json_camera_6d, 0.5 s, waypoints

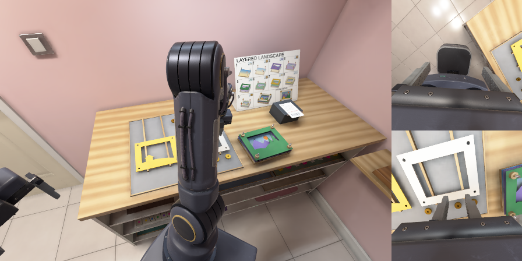R 88 12 769, 1 67 74, 99 -10 9, 34. L -362 191 367, 0 67 74, 43 -67 61, 110. Base. Head -64 48. Camera 692, 0 -67 -74
{"right": {"position": [0.088, 0.012, 0.769], "rotation": [-0.135, -0.736, 0.664, 0.991, -0.104, 0.086], "gripper": 0.034}, "left": {"position": [-0.362, 0.191, 0.367], "rotation": [-0.903, -0.318, 0.290, 0.431, -0.667, 0.608], "gripper": 0.110}, "base": [0.000, 0.000, 0.000], "head": [-1.126, 0.833]}

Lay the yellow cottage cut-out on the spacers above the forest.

{"right": {"position": [-0.093, 0.013, 0.787], "rotation": [-0.266, -0.714, 0.648, 0.964, -0.194, 0.181], "gripper": 0.034}, "left": {"position": [-0.362, 0.191, 0.367], "rotation": [-0.903, -0.319, 0.289, 0.431, -0.668, 0.607], "gripper": 0.110}, "base": [0.000, 0.000, 0.000], "head": [-1.123, 0.834]}
